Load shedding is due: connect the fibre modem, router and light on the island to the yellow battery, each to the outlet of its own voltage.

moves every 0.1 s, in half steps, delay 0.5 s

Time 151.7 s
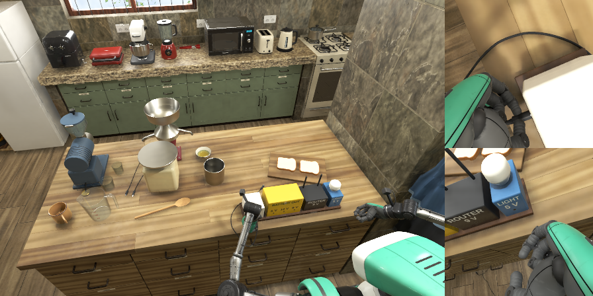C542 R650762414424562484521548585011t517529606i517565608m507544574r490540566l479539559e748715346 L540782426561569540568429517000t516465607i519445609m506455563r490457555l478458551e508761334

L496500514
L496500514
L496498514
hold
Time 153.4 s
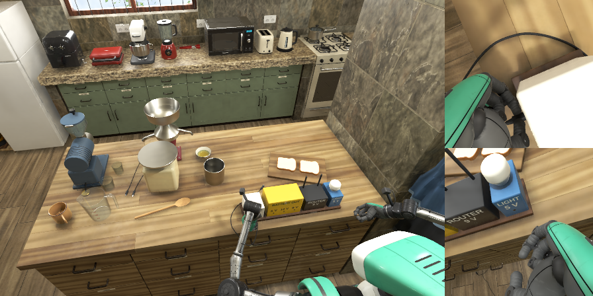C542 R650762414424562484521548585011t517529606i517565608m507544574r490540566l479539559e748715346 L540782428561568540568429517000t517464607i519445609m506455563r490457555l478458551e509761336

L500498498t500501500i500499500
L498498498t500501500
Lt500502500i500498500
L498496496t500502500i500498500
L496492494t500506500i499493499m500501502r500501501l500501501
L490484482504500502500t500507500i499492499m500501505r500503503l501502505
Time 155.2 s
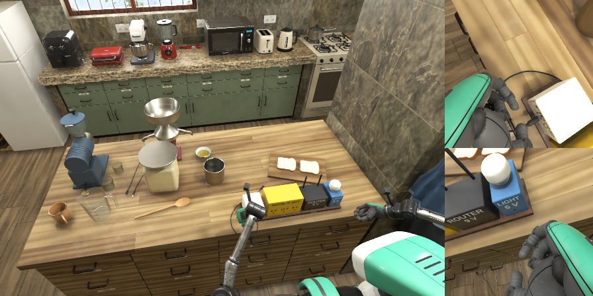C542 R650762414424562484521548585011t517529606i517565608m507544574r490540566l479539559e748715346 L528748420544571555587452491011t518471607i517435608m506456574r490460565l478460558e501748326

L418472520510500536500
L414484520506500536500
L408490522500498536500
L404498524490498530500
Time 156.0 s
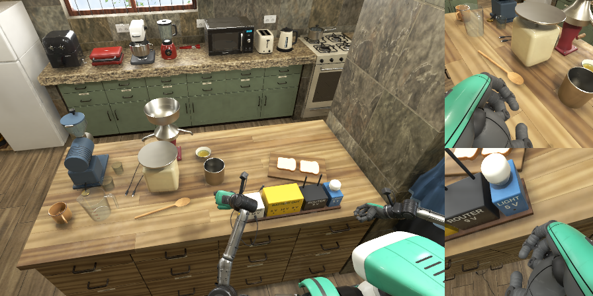C542 R650762414424562484521548585011t517529606i517565608m507544574r490540566l479539559e748715346 L498731428512576563599498483010t518471606i517435608m506456574r490460566l479461559e498740323

L458520512482498506500
L480512506
hold
hold
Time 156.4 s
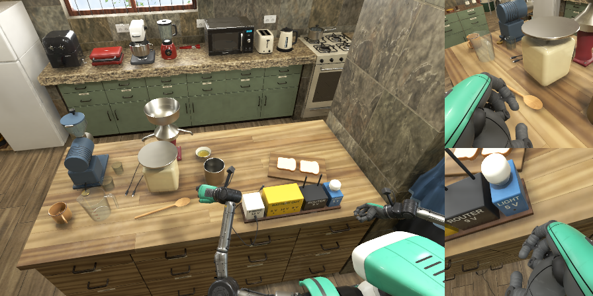C542 R650762414424562484521548585011t517529606i517565608m507544574r490540566l479539559e748715346 L478734432500588548598509483010t518471606i517435608m506456574r490460566l479461559e501740332

hold
B499500499
B492499493
B479497481
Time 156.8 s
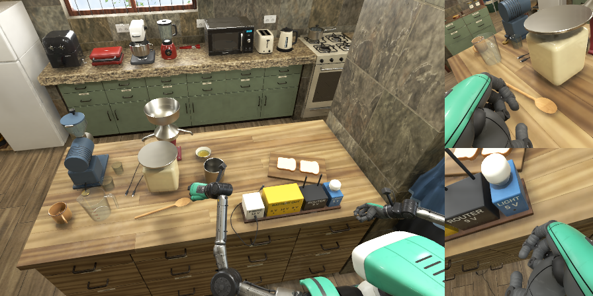C542 R650762414424562484521548585011t517529606i517565608m507544574r490540566l479539559e748715346 L472737433498591541598510483010t518471606i517435608m506456574r490460566l479461559e502740336

B464495468
B452493458
B444493452
B442493449
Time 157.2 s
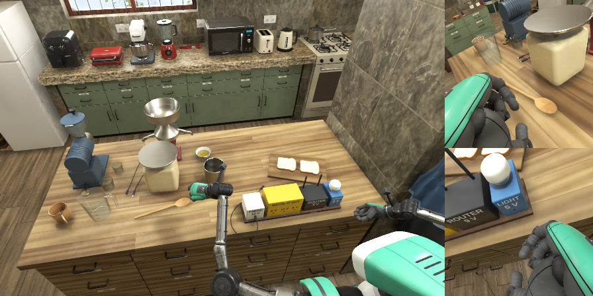C542 R652763413424562484522549585011t517529606i517565608m507544574r490540566l479539559e749715344 L474738435499591541598510482010t518471606i517435608m506456574r490460566l479461559e503740336

B445493451
B452494457
B463495468
B478497481
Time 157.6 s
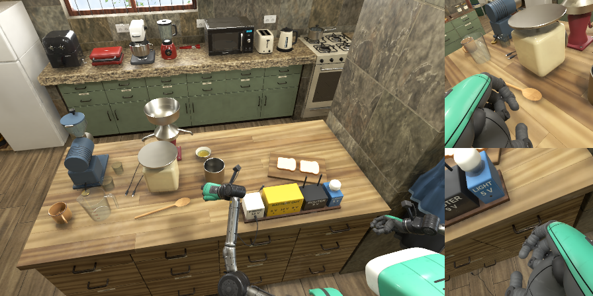C542 R668762391422562493531548582011t517529606i517565608m507544574r490540566l479539559e757715312 L494736432503591541595510471010t518471606i517435608m506456574r490460566l479461559e512740332

B494499490
B507501486
B518503475
B526505462
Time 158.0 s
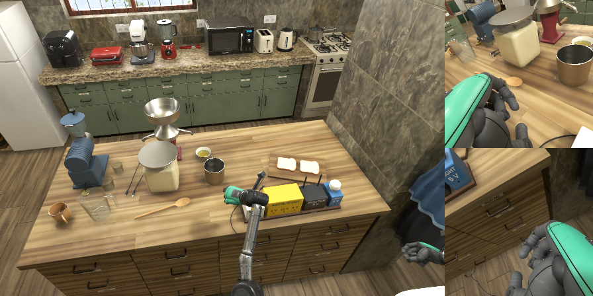C542 R684762363422562503541548578011t517529606i517565608m507544574r490540566l479539559e762715276 L516736426508591541591510460010t518471606i517435608m506456574r490460566l479461559e520740326

B532506453
B534506448
B534506449
B531505454
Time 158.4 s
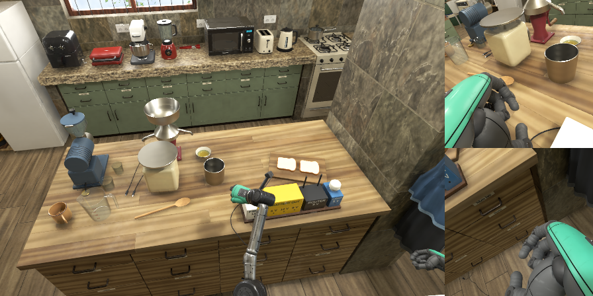C542 R687762364422562507545548575011t517529606i517565608m507544574r490540566l479539559e762715271 L523737434510591540589510455010t518471606i517435608m506456574r490460566l479461559e523740333

B525504463
B516503476
hold
hold
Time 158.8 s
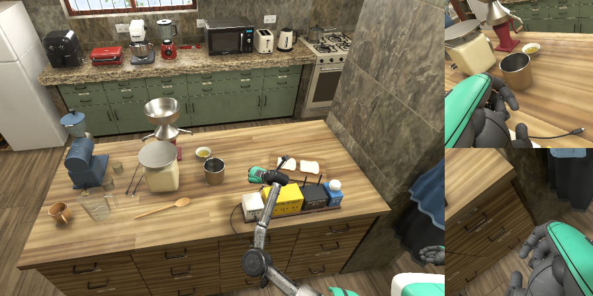C542 R701762370424562517555548568011t517529606i517565608m507544574r490540566l479539559e761715267 L548737463515591538582510443010t518471606i517435608m506456574r490460566l479461559e534740362

hold
hold
hold
hold
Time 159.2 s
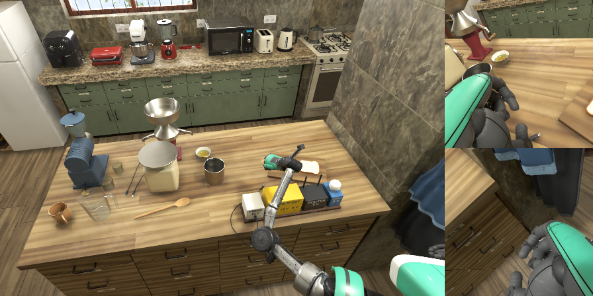C542 R709762372425562523560548564011t517529606i517565608m507544574r490540566l479539559e761715264 L564737476518591536577510437010t518471606i517435608m506456574r490460566l479461559e542740376

hold
hold
L488510508494500506500
L478528522488502512500
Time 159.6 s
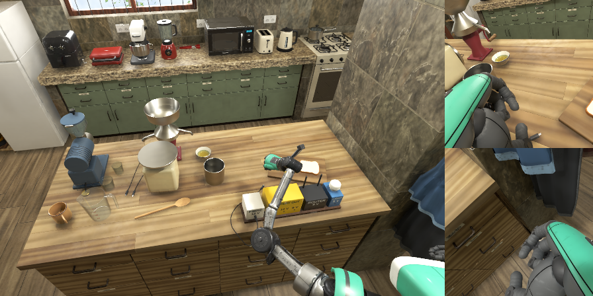C542 R708762372425562523560548564011t517529606i517565608m507544574r490540566l479539559e761715264 L563737475518591537577510437010t518471606i517435608m506456574r490460566l479461559e541740376

L470554534480502516500
L466574536474504520500
L472588528470504524500
L482592518470506524500
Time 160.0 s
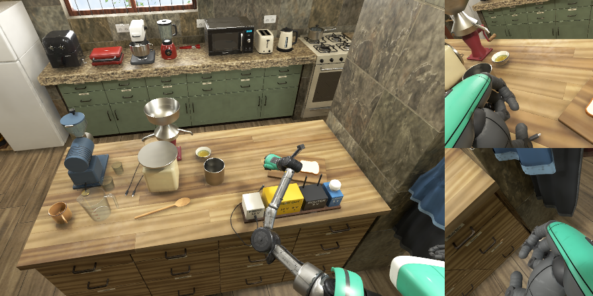C542 R708762371425562523560548564011t517529606i517565608m507544574r490540566l479539559e761715265 L562737476517592536577510437010t518471606i517435608m506456574r490460566l479461559e542740377

L488594514470506522500
L490592512468508522500
L492590512468508522500
L494586510470508520500
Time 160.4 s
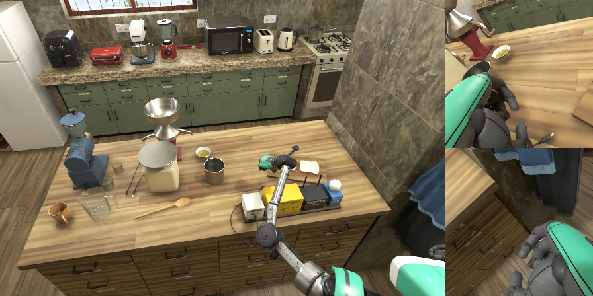C542 R708762372425562523560548564011t517529606i517565608m507544574r490540566l479539559e761715265 L555752482504598518574509433010t518471606i517435608m506456574r490460566l479461559e548741381

L498568506478506514500
L500544502484504510500
L500520500
L500506500
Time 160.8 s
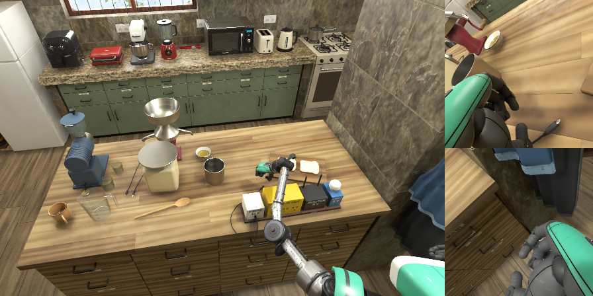C542 R708762372425562523560548564011t517529606i517565608m507544574r490540566l479539559e761715264 L552772484489599495569504428010t518471606i517435608m506456574r490460566l479461559e558743386

hold
hold
hold
hold
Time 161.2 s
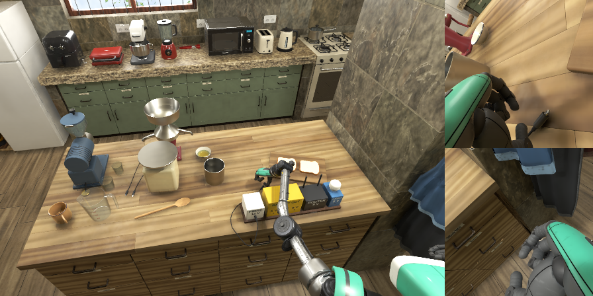C542 R708762372425562523560548564011t517529606i517565608m507544574r490540566l479539559e761715264 L552782484481597483567500425010t518471606i517435608m506456574r490460566l479461559e567742389

L500498500
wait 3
L502508500
L504520498500496500500
L506532496500488500500
L506538496500480500500
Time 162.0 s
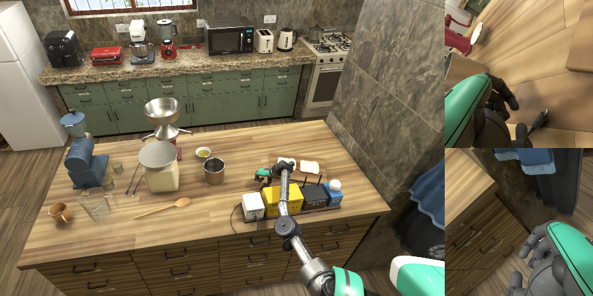C542 R708762372425562523560548564011t517529606i517565608m507544574r490540566l479539559e761715264 L552782484481597483567500425010t518471606i517435608m506456574r490460566l479461559e566743389

L504534498500480502500
L502524498500486502500
L500516498
L500510498500498500500
L500506500
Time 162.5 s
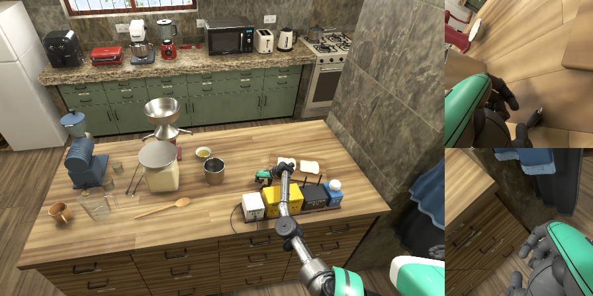C542 R708762372425562523560548564011t517529606i517565608m507544574r490540566l479539559e761715264 L552787484482597482571500429010t518471606i517435608m506456574r490460566l479461559e570744390

hold
L500502500
hold
Lt500497500i500503500
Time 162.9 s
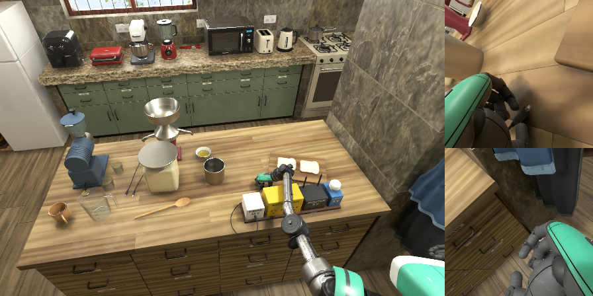C542 R708762372425562523560548564011t517529606i517565608m507544574r490540566l479539559e761715265 L553792483483597481577501436010t518471606i517435608m506456574r490460566l479461559e575743391

L500504500t500495500i501505500
hold
Li500504501
Li500504501
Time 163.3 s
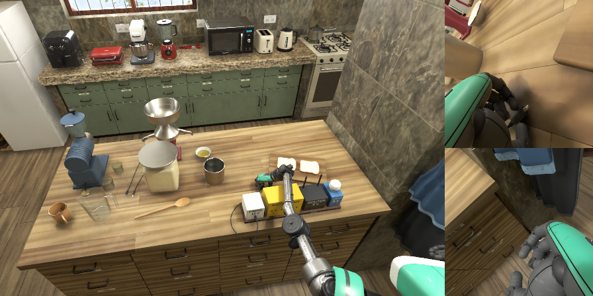C542 R708762371425562523560548564011t517529606i517565608m507544574r490540566l479539559e761715265 L553792483483597481577501436010t518471606i518435608m506456574r490460566l479461559e575743391

Lt500499500i500504501
Lt500498500i500500501
Lt501494497i501506497m500500499r500499499l500500499
L498502498t502487492i503513492m500500497r500500497l500500498
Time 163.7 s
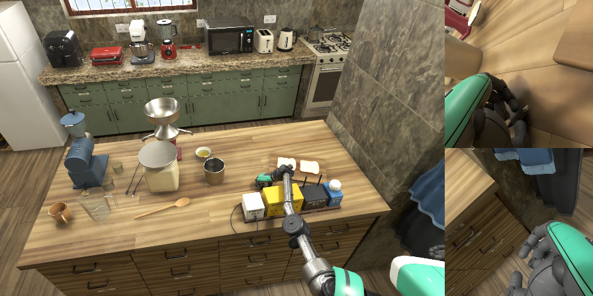C542 R708762371425562523560548564011t517529606i517565608m507544574r490540566l479539559e761715264 L553793484483597481577501436003t517466606i518440607m506456574r490460566l479461559e575743391

L492484498t503481487i504518487l501500497
L482462496498502500500t502482489m500500497r500500497
L450452492500506500500t501485492i503515491m500500497r500500497l501499497
L416458484500508498500t501490495i502512494m500500497
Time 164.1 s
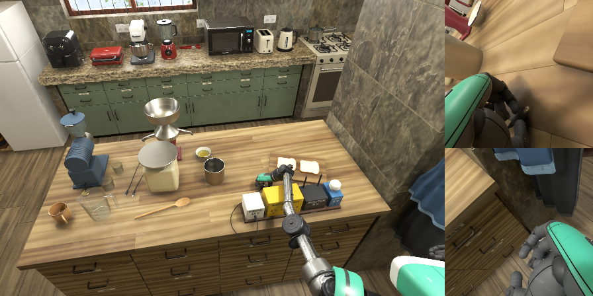C542 R708762371425562523560548564011t517529606i517565608m507544574r490540566l479539559e761715264 L553792484483597481577501436001t517465606i518442608m506456574r490460565l479461559e575743391

L392470480500510498500t500492496i501510495m500500497r500500497l500500498
L388480482500510500500t501493496i501509495m500500497l500500498e432490474
L388488482500510500500m500500497r499499497l500500498
L390494482500510500500m500500497l500499498
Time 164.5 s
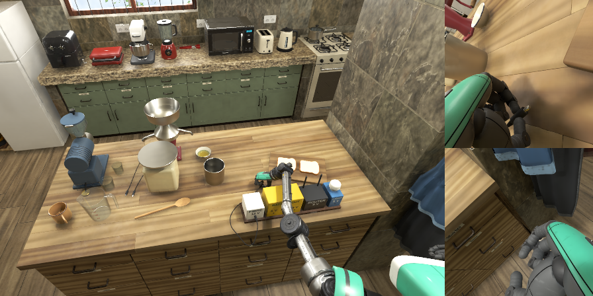C542 R709762372425562523560548564011t517529606i517565608m507544574r490540566l479539559e761715264 L548787483482597481575501434000t518463605i519443607m506456570r491460562l479461556e570742390

L394510482500510500500t501490495i502511493m500500497
L402526484500510500500t501488494i502513492m500499498r500499499l500499499
L434536488500508500500t502486493i503515491l500499499
L472538496t502484491i503516489m500499499r500499499
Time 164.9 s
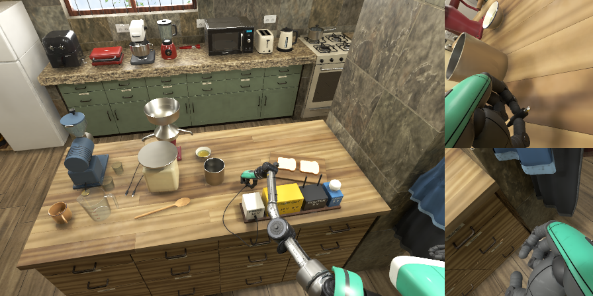C542 R708762372425562523560548564011t517529606i517565608m507544574r490540566l479539559e761715264 L525782479482597482571500429000t518464605i519443608m507456566r491460559l479460553e556741385

L494526500t503482490i504518488r500499499
Lt502486492i503514490r500499499l500499499
Lt501491496i502511494m500499499r500499499
Lt501493497i502509495r499499499
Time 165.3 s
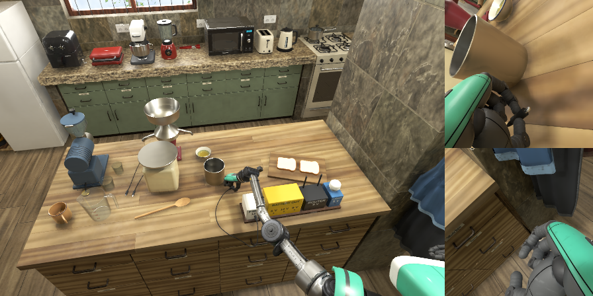C542 R708762372425562523560548564011t517529606i517565608m507544574r490540566l479539559e761715264 L506786476481597482566499425000t517464605i519443607m507455563r490459557l478459552e552740383

hold
L500504500m500501500
L500508500
L502512500
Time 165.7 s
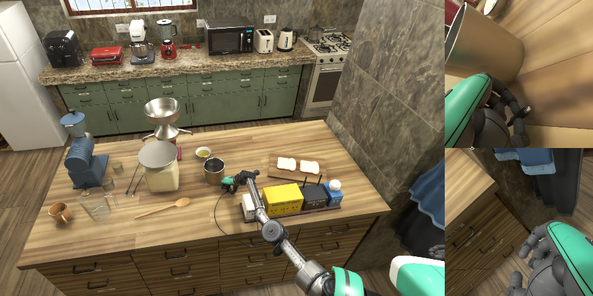C542 R708762372425562523560548564011t517529606i517565608m507544574r490540566l479539559e761715264 L505790476481597483565499424000t518464605i519443608m507455562r490458556l478458551e552741384

L500512500
L500512500
L500510500
L500498500t502491496i501510494m500500501
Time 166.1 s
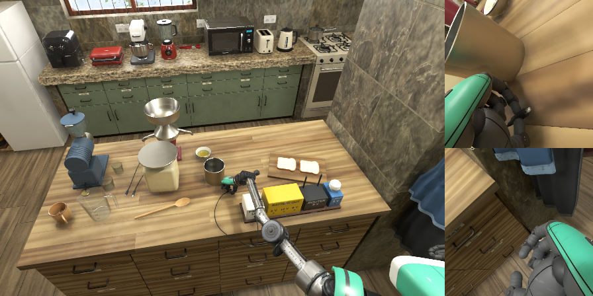C542 R708762372425562523560548564011t517529606i517565608m507544574r490540566l479539559e761715264 L505791476481597483565500424000t517464606i520443608m507455562r489457555l478458550e552741384

L500498500t502490495i501511493
hold
hold
hold
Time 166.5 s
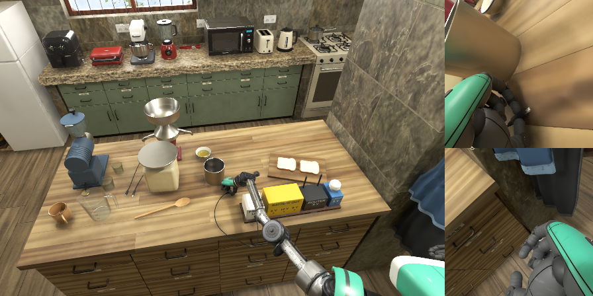C542 R708762371425562523560548564011t517529606i517565608m507544574r490540566l479539559e761715265 L505792476480597483565500424000t517464606i520443608m507455562r489457555l478458550e553742384

hold
L500500502t501493497i502508495
L500500504t500498499i500502499
L502498502t500501500i500499500
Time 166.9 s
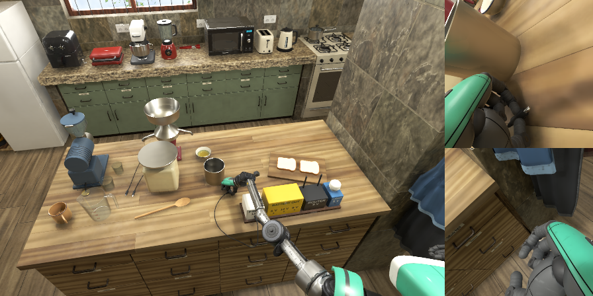C542 R708762372425562523560548564011t517529606i517565608m507544574r490540566l479539559e761715264 L505792476481597483565500424000t518464606i519444608m506455563r489457555l478458550e553742384

L502496500500502500500t500501500i499499500
L500494500t500502501i500498500
L500492502t500503501i500498499
L504478504502500498500t500506500i499493500m500501502r500501502l500501501
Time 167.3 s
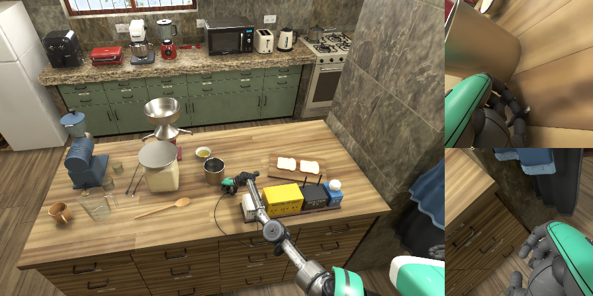C542 R708762372425562523560548564011t517529606i517565608m507544574r490540566l479539559e761715264 L505792477481597483565499424001t518465606i519443608m506455563r489457555l478458550e554741385

L508462506506500496500i499494500m500501506r500501504l500501503
L506448504512500486500t500502500r500502507l501502506
L502440500518500478500i500499500m500500506l501501503
L498436496522500474500m500500506l501502505
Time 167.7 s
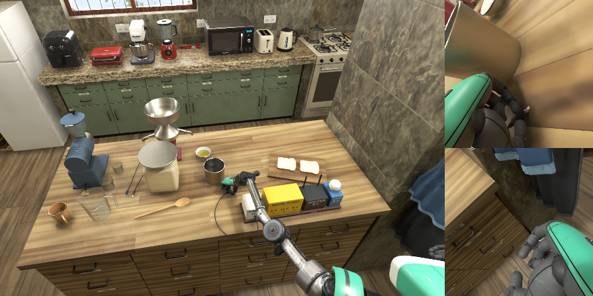C542 R708762372425562523560548564011t517529606i517565608m507544574r490540566l479539559e761715264 L505791477481597483565499424005t518468607i518440607m506455563r489457555l478458550e554741385

L494436494524500472500r500500502
L484446484524500472500r500500502
L476462476522500472500r500500502l500500502
L474502474522500472500m500500501r500500502
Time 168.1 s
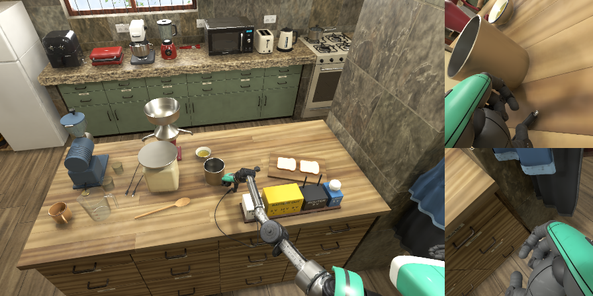C542 R708762372425562523560548564011t517529606i517565608m507544574r490540566l479539559e761715264 L507780478492599493565500424011t518471607i518435608m506456570r490460562l478460555e548740381

L478540478524500472500
L486562484524500472500
L492566492522500472500e470502456
L496554496518500478500e482502472
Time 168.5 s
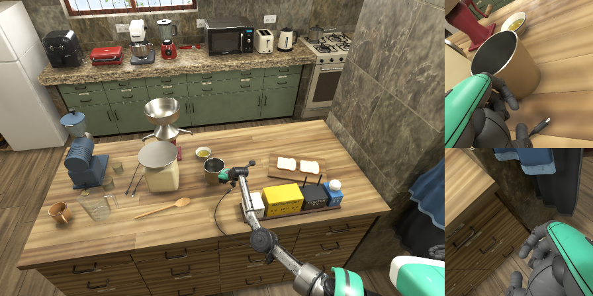C542 R708762372425562523560548564011t517529606i517565608m507544574r490540566l479539559e761715264 L505770476509599508565500424011t518471607i518435608m506456574r490460564l478461559e537739373

L496536498512498486500
L500520498506498492500
hold
hold
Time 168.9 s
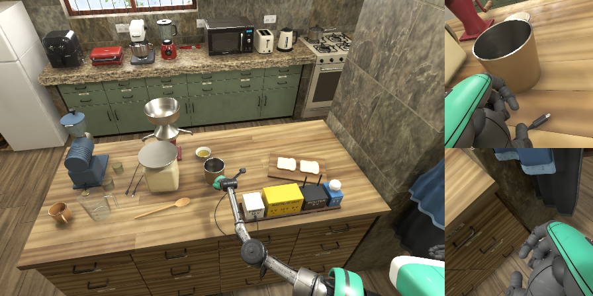C542 R708762371425562523560548564011t517529606i517565608m507544574r490540566l479539559e761715264 L503780474528593523564500423011t518471607i518435608m507456574r490460566l478461560e528741362

hold
hold
hold
L498500498
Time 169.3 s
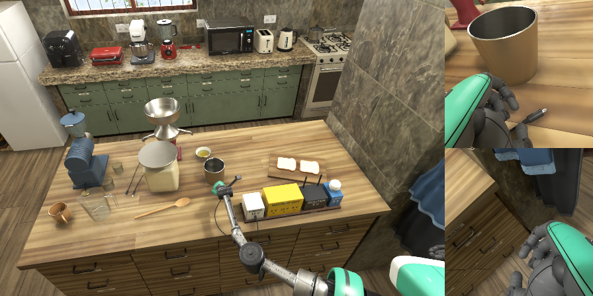C542 R708762372425562523560548564011t517529606i517565608m507544574r490540566l479539559e761715264 L503785474534590529565500424011t518471607i518435608m507456574r490460566l478461560e527742360

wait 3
L504506506
L510512516500496500500
L516522522500486500500
L518528524500476502500
L514528518500478502500
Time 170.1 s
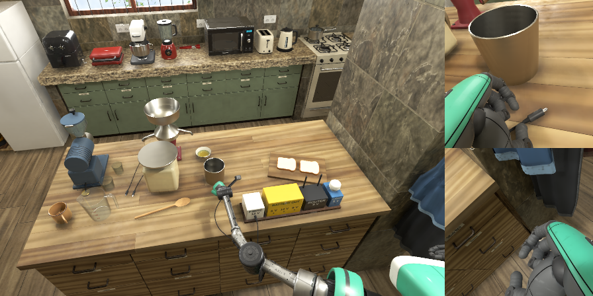C542 R708762372425562523560548564011t517529606i517565608m507544574r490540566l479539559e761715264 L502785474534590529565500424011t518471607i518435608m507456574r490460566l478461560e527742360

L506522508500486500500
L500516500500492500500
L498512498
hold
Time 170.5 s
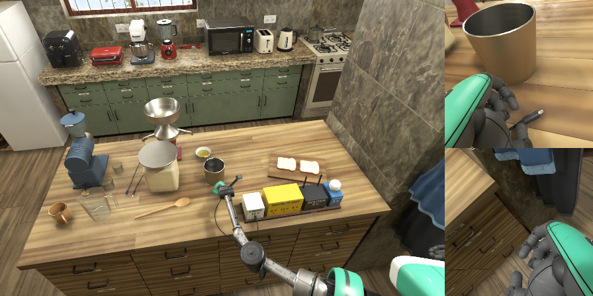C542 R708762372425562523560548564011t517529606i517565608m507544574r490540566l479539559e761715264 L505789478531590532572500430011t518471607i518435608m507456574r490460566l478461560e530745363

L500510500
hold
Lt498501500
Lt499498500i500502500
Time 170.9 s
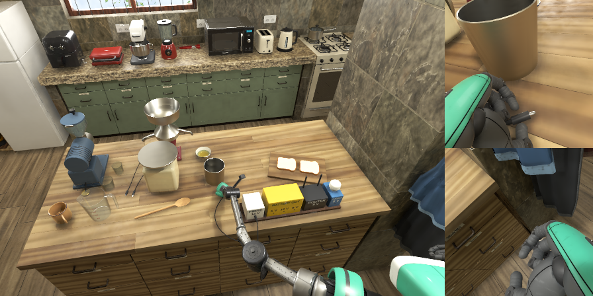C542 R708762371425562523560548564011t517529606i517565608m507544574r490540566l479539559e761715264 L506792479528590534577500436010t518471606i518435608m507456574r490460566l478461560e531746363

L500508500t499496500i500504500
L500506500
Lt499496501i500504501
Li500504501
Li500504501
L500506500t499498500i500505500
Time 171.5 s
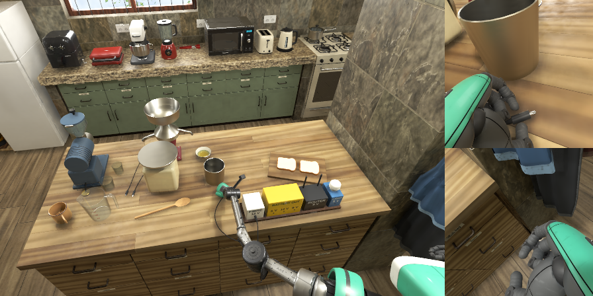C542 R708762371425562523560548564011t517529606i517565608m507544574r490540566l479539559e761715264 L506792479528590534577500436009t518470606i518436607m507456574r490460566l478461560e531746363

Lt499497500i500503500
L500502500t500498498i501504498
L502484500498500500500t501490494i502510494m500500497r500500498l501500498
L502458500494500500500t502483489i504517488r500500497
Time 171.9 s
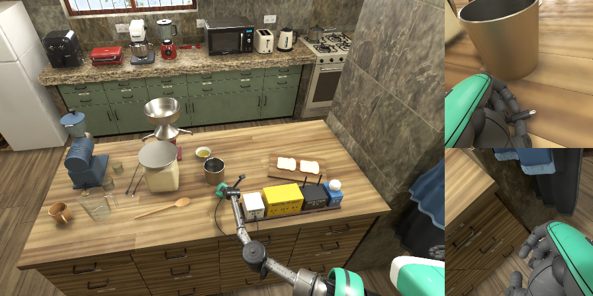C542 R708762371425562523560548564011t517529606i517565608m507544574r490540566l479539559e761715264 L506792479528590534577500436003t518466607i518441608m507456574r490460566l478461560e531746363

L504420496484498498500t502486492i503513491m500500497l501499497
L508396490474498496500t501489495i502511495m500500497r500500497l501499497
L512386486470496496500t501490495i502510495m500500497r500500497
L516388484470494498500t501488494i502512494m500500497l500500498
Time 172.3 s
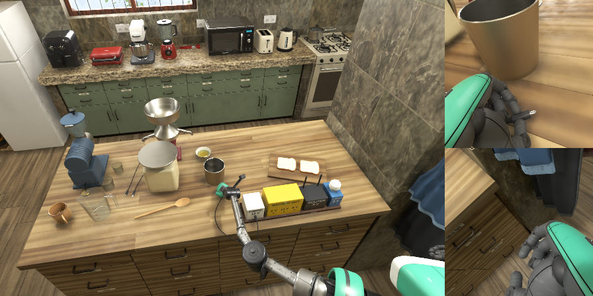C542 R708762372425562523560548564011t517529606i517565608m507544574r490540566l479539559e761715264 L506791479528590533577500436000t518465606i519443607m507456574r490460565l478461559e531746363

L522392476472492500500t501486492i503513492m500500497r500499497l500500498
L532398464474490500500t502484491i502516490m500500497l500500498
L544412450476488498500t503482489i501517488m500500497r500499497l500499498
L556426442480488496500t503480487i504518487m500500497l500499498
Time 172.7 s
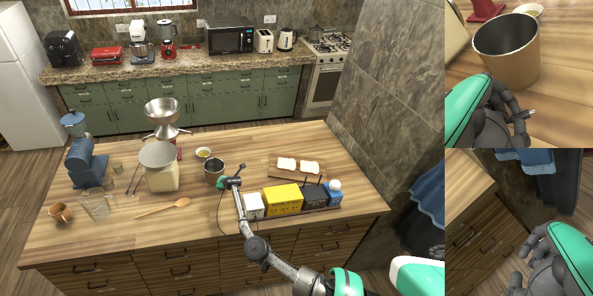C542 R708762372425562523560548564011t517529606i517565608m507544574r490540566l479539559e761715264 L507772476530593520578488438000t518465606i519444608m507456569r490460561l479460555e535740370

L566446434484486496500r500499498
L574462428488484494500m500499498l500499499e464506466
L578478426490480492500r500499499l500499499
L582490426492478488500
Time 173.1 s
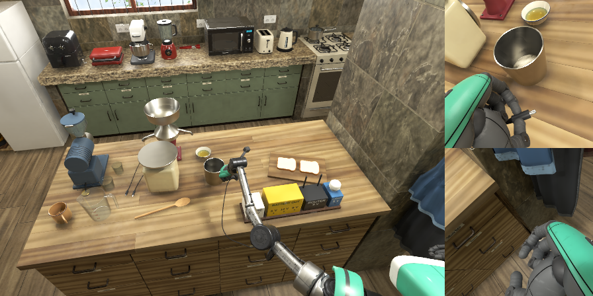C542 R708762372425562523560548564011t517529606i517565608m507544574r490540566l479539559e761715265 L513752468530595505582477448000t518464606i519444608m507456566r490459558l478460553e540732376

L586500428494476484500
L588510430494472482500e466486454
L586520432494470480500e466474450
L586528432496470480500
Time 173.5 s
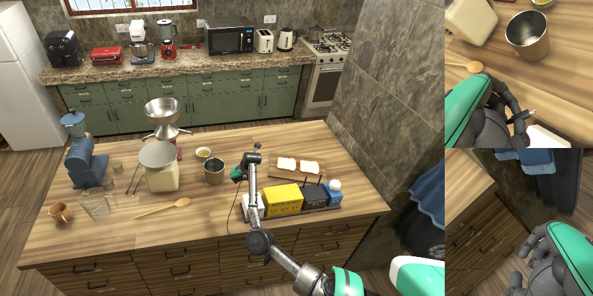C542 R708762372425562523560548564011t517529606i517565608m507544574r490540566l479539559e761715265 L530743452533594502588470462000t518464606i519444608m507455563r490458556l478458551e533733369

L584540436498470478500
L582552440502472478500
L578564444506472478500e478450434
L572574448508472478500
